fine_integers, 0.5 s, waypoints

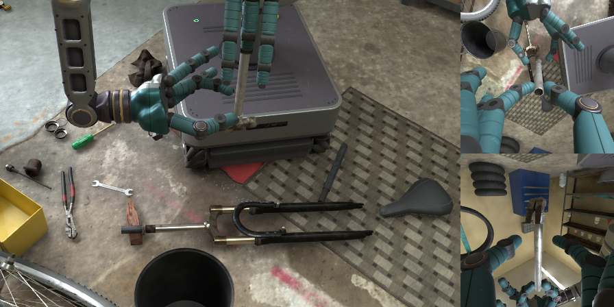R 490 -191 517, 10 100 0, -100 10 1, 70, tips 0 -51 232, 37 165 206, 0 48 235, -37 164 207. L 497 -155 721, 1 0 -100, -97 26 -1, 15, tips 0 27 232, 37 -124 232, 0 -17 234, -37 -124 232. Camera 1372 -420 1402, -62 18 -76, 20 98 7
49042,-19054,51715,-11345,12598,11400,7042,0,-5085,23232,3685,16473,20599,0,4787,23455,-3685,16378,20663,49658,-15474,72050,-19137,24864,-66,1540,0,2661,23159,3685,-12368,23203,0,-1709,23402,-3685,-12406,23225

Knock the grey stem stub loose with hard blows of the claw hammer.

49042,-19043,51719,-11348,12600,11400,7013,0,-5101,23224,3685,16541,20521,0,4800,23447,-3685,16361,20665,49626,-15470,72383,-19157,24855,-52,75,0,796,22442,3685,-12377,23195,0,1043,22107,-3685,-12366,23242
